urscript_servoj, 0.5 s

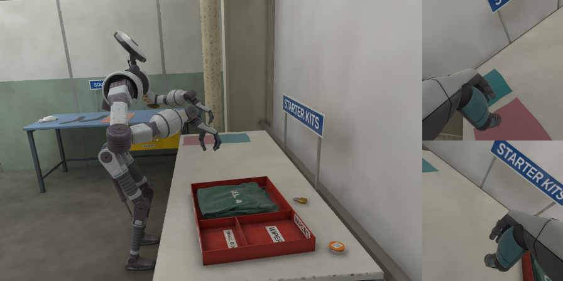R joints 30 69 -20 131 44 -69 44, 559 -331 965, 0 0 -100, 100 8 0, 40, tips 21 28 153, 30 88 155, 6 88 154. L joints 26 65 -15 132 44 -73 40, 557 328 966, 0 -1 -100, -100 9 0, 40, tips 21 -28 154, 30 -88 154, 6 -88 154. Torso joints 509. Base. Camera 499 -2057 1539, 4 96 -29, 100 -5 -4
servoj([0.5181, 1.2040, -0.3561, 2.2930, 0.7616, -1.2124, 0.7668]) # right
rq_move(170) # right
set_thumb([0.021, 0.028, 0.153]) # right
set_index([0.030, 0.088, 0.155]) # right
set_middle([0.006, 0.088, 0.154]) # right
servoj([0.4564, 1.1262, -0.2542, 2.2975, 0.7623, -1.2680, 0.6994]) # left
rq_move(169) # left
set_thumb([0.021, -0.028, 0.154]) # left
set_index([0.030, -0.088, 0.154]) # left
set_middle([0.006, -0.088, 0.154]) # left
set_torso([0.509])
set_base([0.000, 0.000, 0.0000])

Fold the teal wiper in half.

servoj([0.5158, 1.2062, -0.3545, 2.2946, 0.7618, -1.2108, 0.7682]) # right
set_thumb([0.022, 0.028, 0.153]) # right
servoj([0.4550, 1.1273, -0.2531, 2.2995, 0.7621, -1.2680, 0.7007]) # left
set_thumb([0.021, -0.028, 0.153]) # left
set_middle([0.006, -0.089, 0.154]) # left
set_base([0.003, 0.082, -0.0077])
